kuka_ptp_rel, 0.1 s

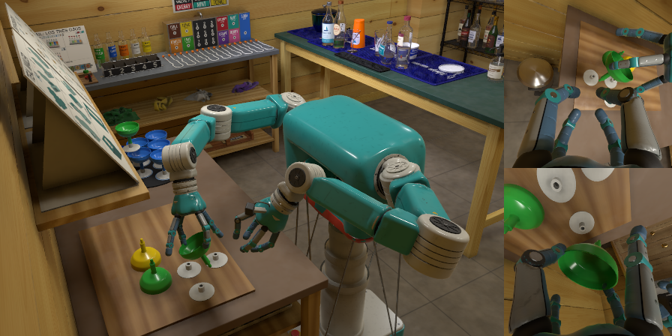R joints 107 13 -72 47 108 -71 -54, 561 117 158, 8 45 -89, -35 85 40, 76, tips 0 -48 123, 80 0 121, 0 41 123, -76 0 122. L joints 82 80 -52 131 -100 70 41, 467 215 193, 58 -28 -77, 62 -47 63, 36, tips 0 25 123, 24 0 123, 0 -25 123, -24 0 123. Torso joints 319. Base. Camera 802 993 871, -37 -79 -49, -89 45 -5

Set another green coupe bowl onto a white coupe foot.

R: PTP_REL {A1 1.00, A2 -0.37, A3 -2.83, A4 3.14, A5 -4.23, A6 1.75, A7 1.77}
R: GRIP(60.4)
L: PTP_REL {A1 -0.17, A2 1.23, A3 -0.24, A4 0.96, A5 -0.27, A6 0.13, A7 -6.50}
L: GRIP(35.8)
